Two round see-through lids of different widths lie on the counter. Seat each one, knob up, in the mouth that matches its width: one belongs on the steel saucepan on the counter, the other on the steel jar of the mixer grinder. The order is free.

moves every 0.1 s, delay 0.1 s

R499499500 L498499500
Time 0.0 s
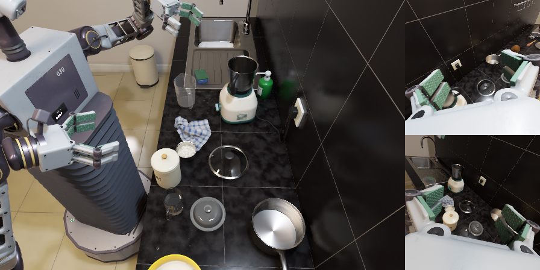C551 R444620348573536558563500422112e364689292 L492609458573535441441489420112e424659559

L502503497500501500500
L507509491501502500500
L513517484501504501500
L518523477501507502500
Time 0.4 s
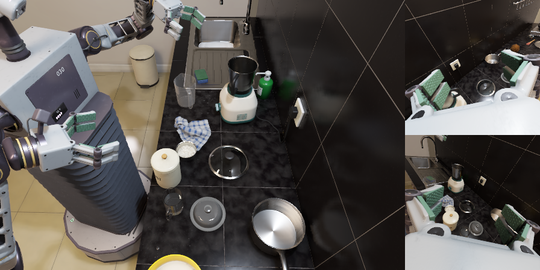C551 R444620348573536558563500422112e364689292 L495613455571536439439489422112e424658559

L520527474502508502500e506490500
L519526475502508501500e516504489
L517525474502508501500e522515483
L518527471502509502500e526519477
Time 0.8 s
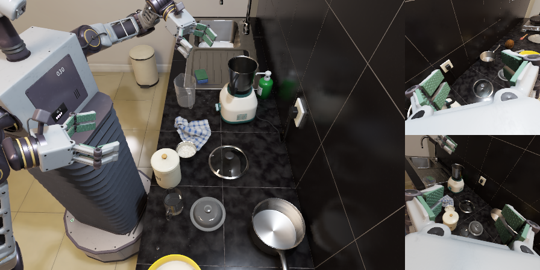C551 R444620348573536558563500422112e364689292 L504625444563539433430490429112e429658556

L520531466503511502500
L520533462503512502500
L519535460504513502500
L516535460504513502500
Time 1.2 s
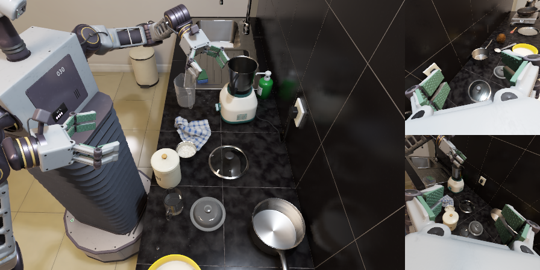C551 R444621348573536558563500422112e364689292 L513639428549545425420490441112e441668544

L514535459504514502500
L512535459504514501500
L510536458505514500500
L507536458505513500500
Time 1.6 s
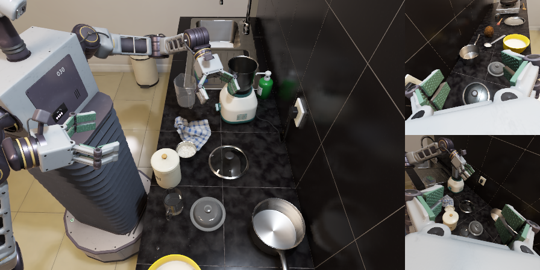C551 R444620348573536558563500422112e364689292 L519657408530552420408493461112e450675529

L504537458505513500500
L501538459504514500500
L499538460504514500497
L496539461505513499500
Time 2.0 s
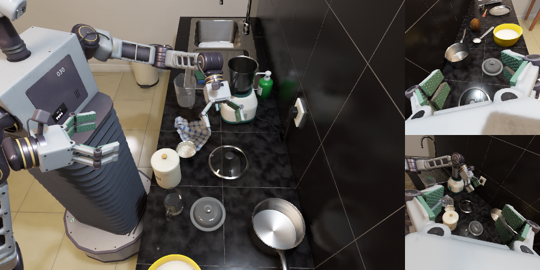C551 R444621348573536558563500422112e364689292 L520672393516557419403494477110e455679514

L494539461505513498493
L491540462504512498500
L488540464504512499495
R498498501 L485540466503511498500
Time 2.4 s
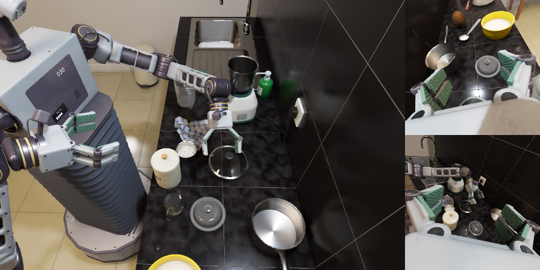C551 R444621347573536558563500422112e364689292 L517689376502562421400497495098e458682500

L483540467503510498495
L482540470503509498500e496512470
L482537473502507498495
L484530479501504499500
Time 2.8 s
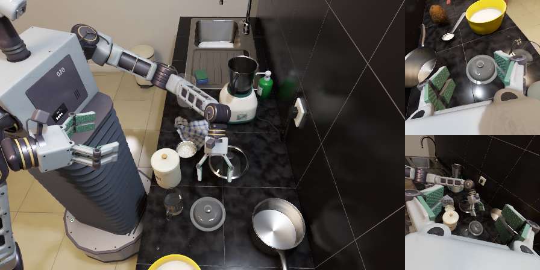C551 R444620347573536558563500422112e364689292 L510707363493565424400500509087e456687488

L488521486
L493510493
hold
L499499501
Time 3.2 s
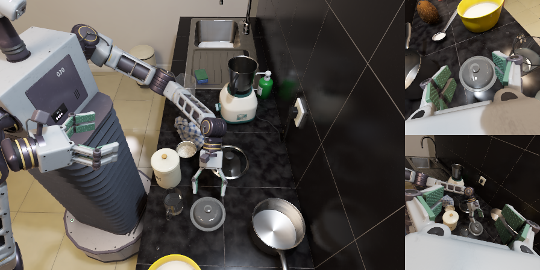C551 R444620347573536558563500422112e364689292 L507713358492565425401500510087e455689485

hold
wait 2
L499498502
L499497503
L499497503
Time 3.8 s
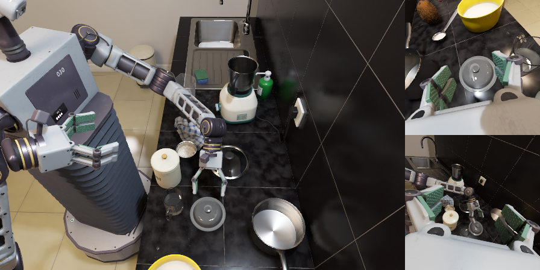C551 R444620347573536558563500422112e364689292 L507713359493565425400500510087e455689485

hold
hold
L499505494500500500479
L498513486500500500468
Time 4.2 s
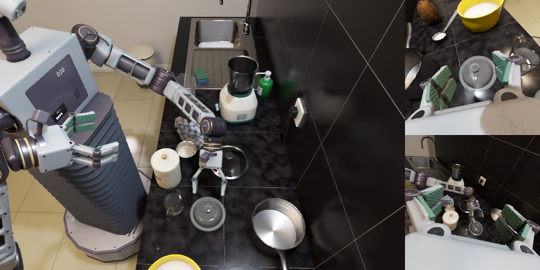C551 R444620347573536558563500422112e364689292 L507714358493565425400500510087e455689485

L498520479
L498521477500500500466
L498518482
L498512489
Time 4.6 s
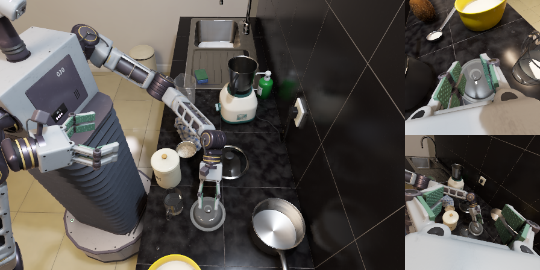C551 R444621347573536558563500422112e364689292 L506723349492565425401499510044e454690476

L499505496
hold
hold
L500498502500500500460
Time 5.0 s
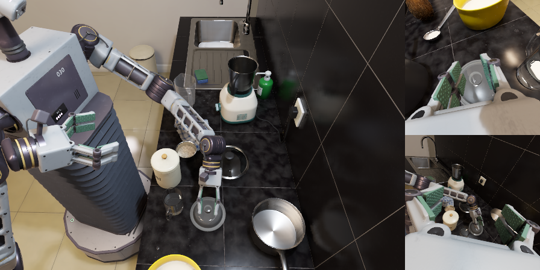C551 R444620347573536558563500422112e364689292 L506724347492565425401500510044e453690474

L500499501500500500460
L499498501500500500460
L499498501500500500469
hold
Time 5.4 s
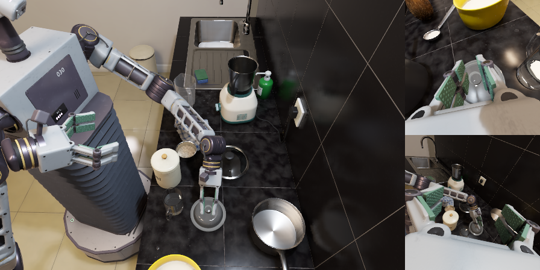C551 R444620347573536558563500422112e364689292 L506725347492565425401500510027e453690474

hold
hold
hold
L500488504
L501477509
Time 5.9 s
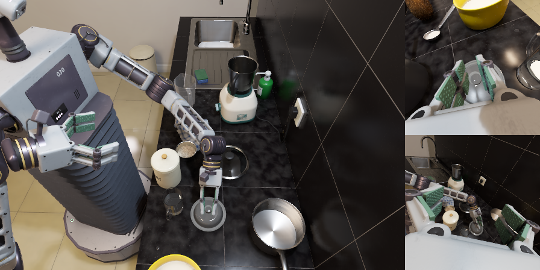C551 R444620347573536559563500422112e364689292 L506723347492565425401499510026e454690475

L504466518500497499500
L507459526500494500500
L509455533499491500500
L510455536499489500500e503494530
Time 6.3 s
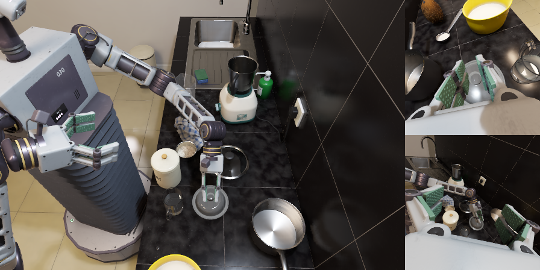C551 R444620347573536559563500422112e364689292 L509707357499565424400500502026e457686486

L511456538500487500500
L511457539500486500500
L512458540500485500500
L512460541500484501500
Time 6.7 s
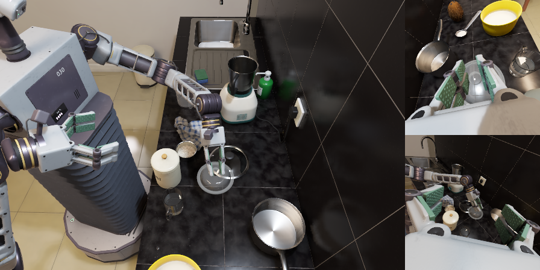C551 R444620347573536559563500422112e364689292 L514690373515565426402501481026e457683500

L513460543500484500500
L513461544500484500500
L512462544500483500500
L513462544500482500500
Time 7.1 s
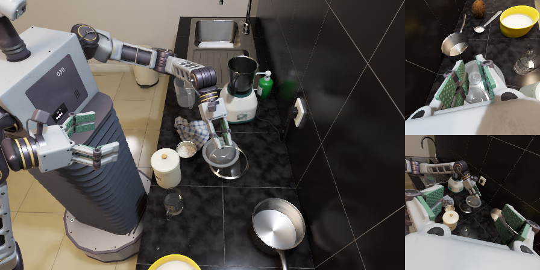C551 R444620348573536559563500422112e364689292 L520672394534565432411500455026e457677512

L513464545500482500500
L513464547500482500500
L513465548500482500500e497488518
L514467548500483500500
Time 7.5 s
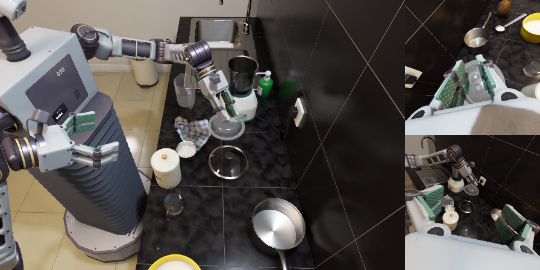C551 R444620348573536559563500422112e364689292 L526659411549565442423500436026e455671522

L514469548500483500500
L514470549500482500500
L514471550500483500500
L514473551500483500500
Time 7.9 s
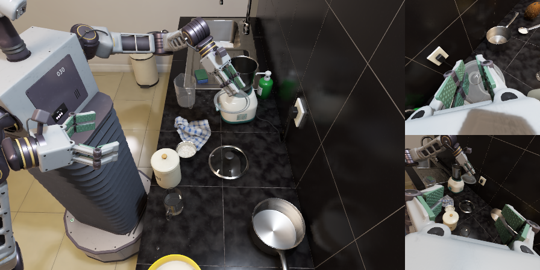C551 R444620348573536559563500422112e364689292 L532647432562565455442500419026e453665530

L514476553501483500500
L514479553501484500500
L514483554500485500500
L514487555500486500500
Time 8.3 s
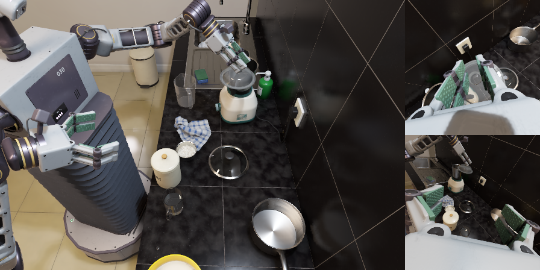C551 R444620348573536559563500422112e364689292 L539638454570565471462500407026e450659537

L514494556500487500500
L514500555500488500500
L513509551501490500500
L510515544501494500500
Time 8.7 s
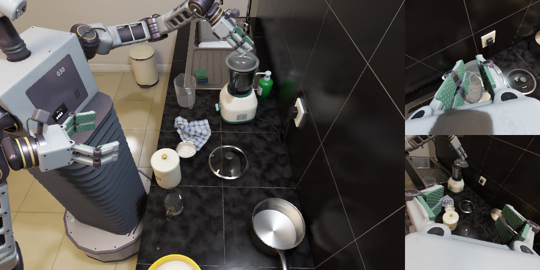C551 R444620348573536558563500422112e364689292 L545639477574565484479500402026e443656546

L507516531
L504513519
L501506509
hold
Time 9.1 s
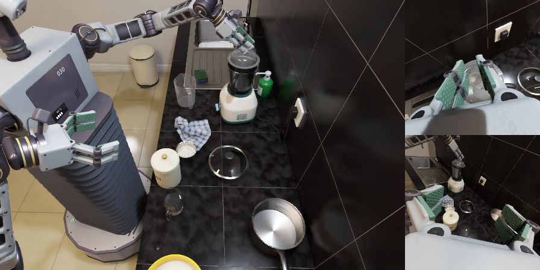C551 R444620348573536558563500422112e364689292 L548645487574565485481500402026e437655552

L498498499
hold
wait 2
L498498499
L497498498
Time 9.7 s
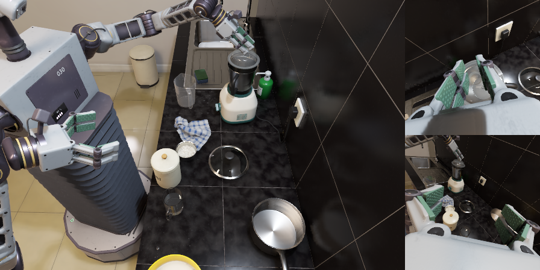C551 R444620348573536558563500422112e364689292 L548645487574566485481500402026e437655552

hold
hold
hold
L499503501
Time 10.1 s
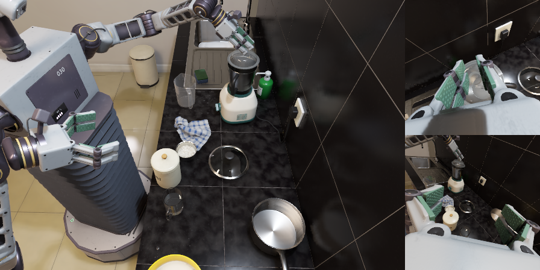C551 R444620348573536558563500422112e364689292 L548645486574566485481500402026e437655552

L500507501
L500508501
L499508500
L498507500
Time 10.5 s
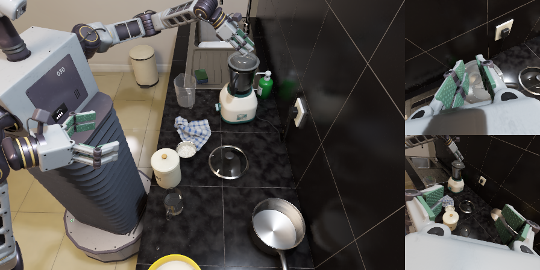C551 R444620348573536558563500422112e364689292 L548648487574566485481500402026e435655553

L499507500
L500509500500500501500
L501513499500500502500
L502519499501500503500
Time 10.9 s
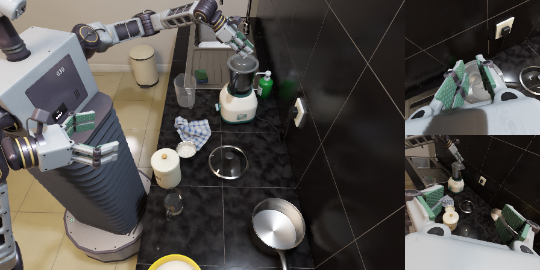C551 R444620348573536558563499422112e364689292 L548650487574565485481500402026e435655553

L503524499501500504500
L504527499501500505500
L506529499
L504528501500500505500
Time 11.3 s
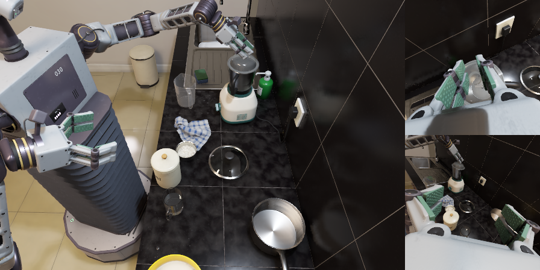C551 R443620347573536559563500422112e364689292 L548651487574566486481501402026e436656552

L502528502
L501527499
L501527497
hold
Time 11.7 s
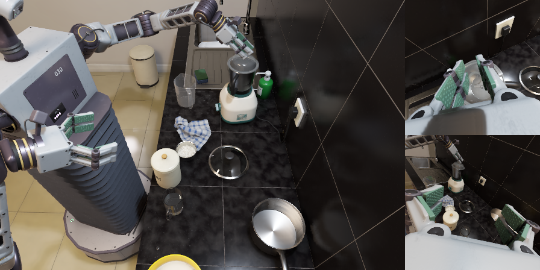C551 R444620347573536559563500422112e364689292 L548651487574566485481500402026e435656553

L501527496
hold
L501527497
L501525497
L501517498500500503500
L500508500500500501500
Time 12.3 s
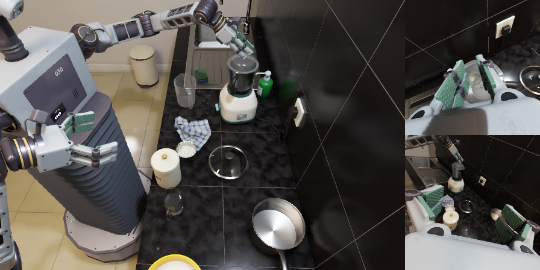C551 R444620347573536558563500422112e364689292 L548651487574566486481500402026e435656553

L499502500500500500500
L499498500
L498497500
L498497500500500499500
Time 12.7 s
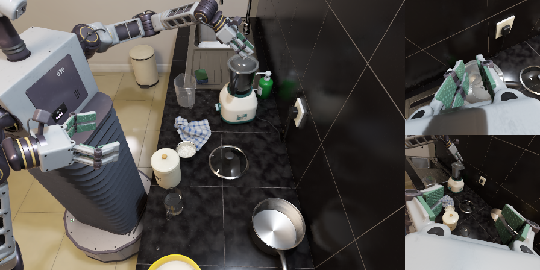C551 R445620348573536558563500422112e364689292 L549651487574566486481500402026e435655553

hold
hold
R506501505 L499498500
R515504510499499501500 L499499500500500499528
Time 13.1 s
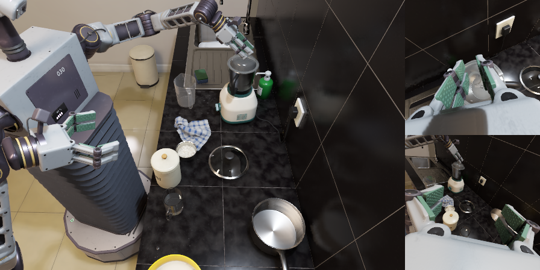C551 R445621349573536558563500422112e364689292 L548651487574566486481500402026e435655553

R526510516 L499500500
R533517521499499501500 L498499500500500500535
R537524524499498502500e518503509 L493493502500500500500
R537529523498498502500e519506512 L487486506500500500518
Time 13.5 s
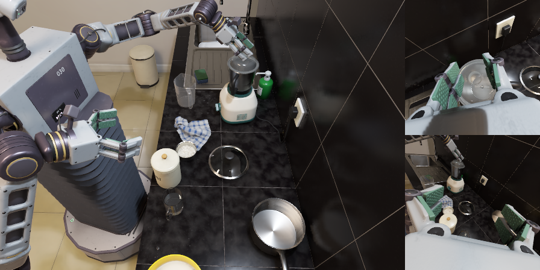C551 R459628357570540559565500424112e370687293 L548650487574566486481500402062e434654554

R535532522498497502500 L479480516
R532532520498498502500 L474478523500500500509
R525526516498498502500 L475480524
R519521512 L480486521
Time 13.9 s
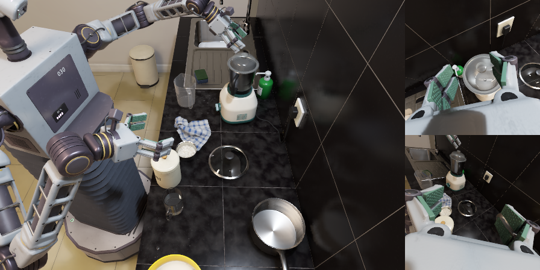C551 R473641366566544561568500426112e376690298 L539643496574565486481500402078e423643562

R516518509499499501500 L484489518
R515518509499499501500 L485489518500500501509e472463510
R518521510499499501500 L482488522e467463508
R521525513498499502500 L479487527e464468506
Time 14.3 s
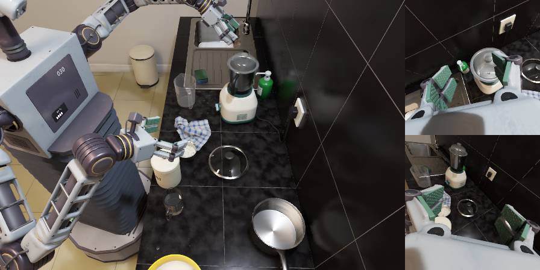C551 R481650370564546561569500427112e379692301 L533639504574566486481500402087e409625567

R523528514498498502500 L476486531500500501508e462472504
R525532516498498502500 L473485536e458475502
R529537518498498502500 L471485539501501501509
R530540519497497503500 L472485538
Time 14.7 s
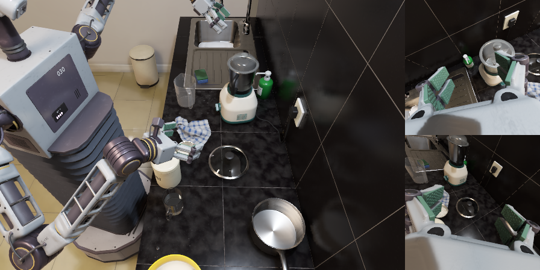C551 R494666378560551562572500430112e384694307 L521633522573567486481500402104e389613568

R530540519497497503500e517506521 L475486534500500502509
R529541518497498502500e517506522 L480489525
R529541519497498502496e516505521 L486492516
R528541519498498502500 L492496507
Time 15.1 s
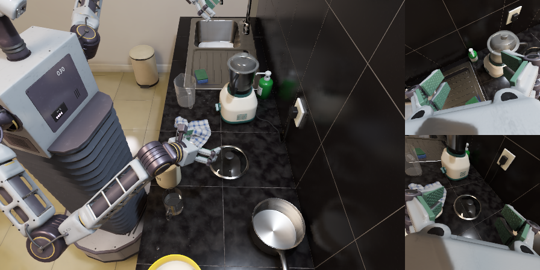C551 R506682385556555562574500433112e391696315 L514629531572567486481500402112e378611568

R527541519498498502493
R526542520498499502500
R525541520498499501497
R523540520498499501500
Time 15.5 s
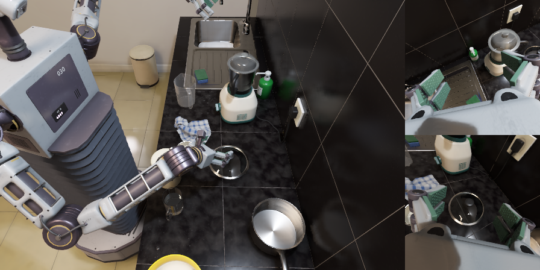C551 R518701394552559562576500435101e398697324 L514629532572568486481500402112e377611568

R519535518498499501497
R514526514
R509517509e506503516
R503508504e503503510
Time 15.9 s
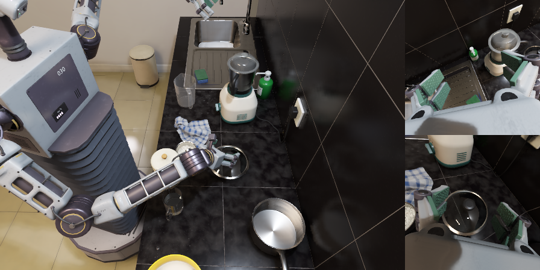C551 R525713401550561561577500437098e402697331 L514629532572568486481500402112e377611568

hold
R499497499
hold
hold
hold
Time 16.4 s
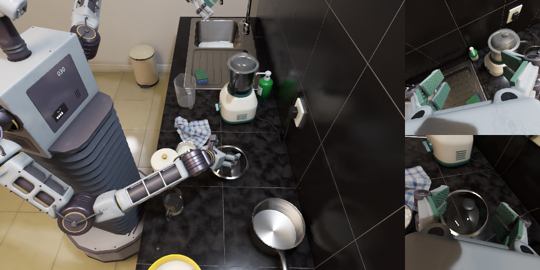C551 R525714401551561561577500436098e402698332 L514629532572568486481500402112e377611568

R498497499
R498496499
hold
R498498499
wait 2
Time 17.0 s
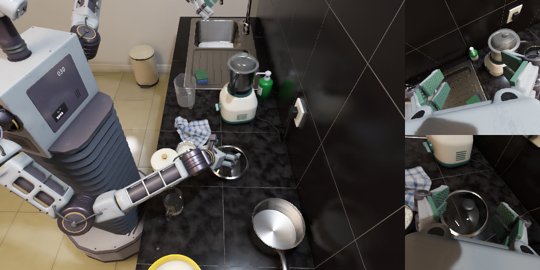C551 R524714401551561561577500436098e402698332 L514629532572568486481500402112e377611568

R501503503500500500489
R504509507500500500479
R507516511
R509521513500500500486
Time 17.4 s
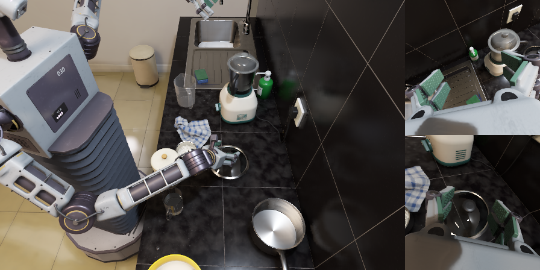C551 R527719404551561561577500436075e404698335 L514629532572568486481500402112e377611568

R509521513
R508518511500500500488
R506513508
R503509505
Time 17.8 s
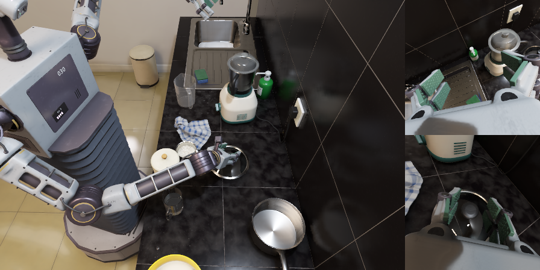C551 R531726409550561562577500437057e406697340 L514629532572568486481500402112e377611568

R500503502500501499500
R499500500
hold
R499498499500500500460
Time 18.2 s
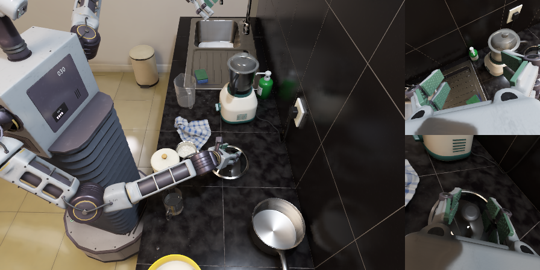C551 R531728410551560561577500436057e406698341 L514629532572568486481500402112e377611568

R499498499500500500460
R498498500500500500460
R498498500500500500460
R498498500500500500490
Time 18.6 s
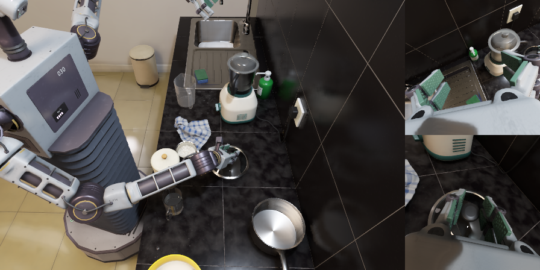C551 R531728410551561561577500436040e406698341 L514629532572568486481500402112e377611568

R499498499500500500490
R499498499500500500490
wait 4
R499489497
R501479494
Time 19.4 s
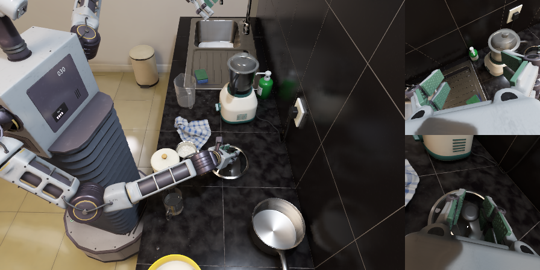C551 R531728409551561561577500436040e407697341 L514629532572568486481500402112e377611568

R504466488500504500500
R507457482501508500500e505491493
R510454474501511499500e505490492
R514458467500513499500e506488491
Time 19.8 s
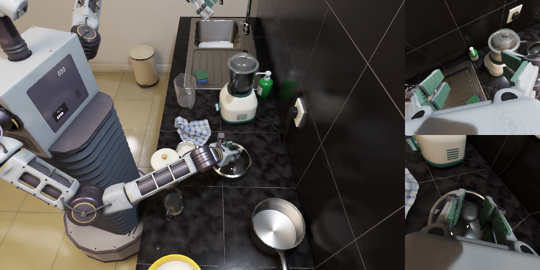C551 R534713404555561557571501430040e408694337 L514629532572568486481500402112e377611568

R517464460500514500500e507487490
R519468457500515500500e508487492
R521475453500516500500
R521480451500516500500
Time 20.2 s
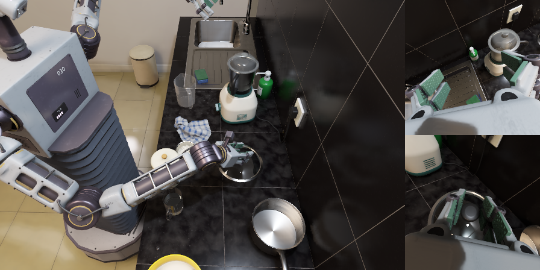C551 R542699387566561544555500417040e411689332 L514629532572568486481500402112e377611568

R521485450500516499500
R521488450500517499500
R522492449500516499500
R522497449500516500500
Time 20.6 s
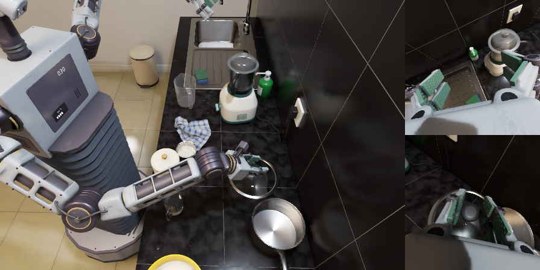C551 R553694363576561525531500405040e413683329 L514629532572568486481500402112e377611568

R522501449500515500500
R521503450500514499500
R519506453500511500500
R517507458500508500500
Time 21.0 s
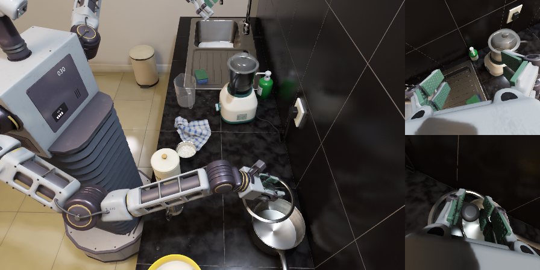C551 R562696344579561511513500401040e417677330 L514629532572568486481500402112e377611568

R513506469500505499500
R507504479 L498498500
R502501490
R499499497499500500500
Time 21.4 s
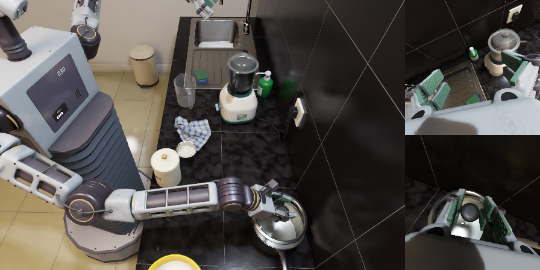C551 R567699332580560506507501400040e420672331 L514629532572568486481500402112e377611568

hold
R498498500
R498499499
R498504499
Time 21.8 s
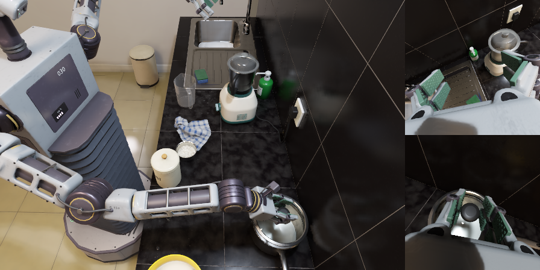C551 R567699332579560506507500400040e420672331 L514629532572568486481500402112e377611568

R497509499
R497510499
R498507499
R498505500
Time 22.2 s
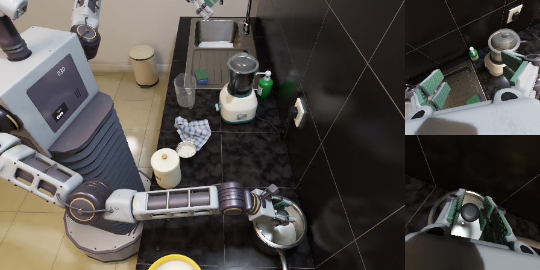C551 R567704331579560506507500400040e420673331 L514629532572568486481500402112e377611568

R498504500
R497503500
R497502499
hold
